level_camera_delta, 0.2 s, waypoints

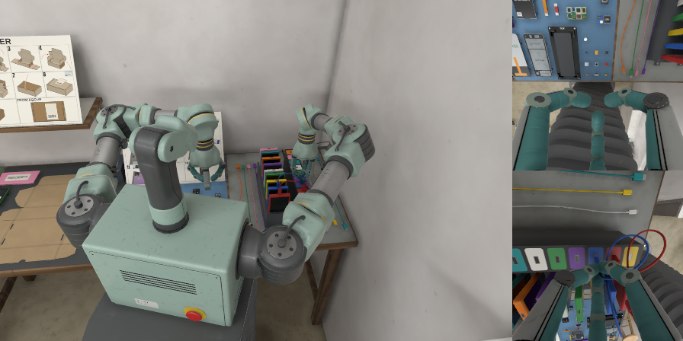R 187 827 926, 0 99 -13, -37 -12 -92, 0, tips 0 -5 148, 8 3 148, -7 4 148. L -143 732 782, 0 100 0, 80 0 60, 22, tips 0 19 133, 17 -10 132, -16 -9 132. Base. Camera 1002, 1 66 75, 100 -2 0

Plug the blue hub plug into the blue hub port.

R501510497500500500500t500510495i484492491m514491491 L500500501500500500501t500501500i500499500m501500500 B500500500
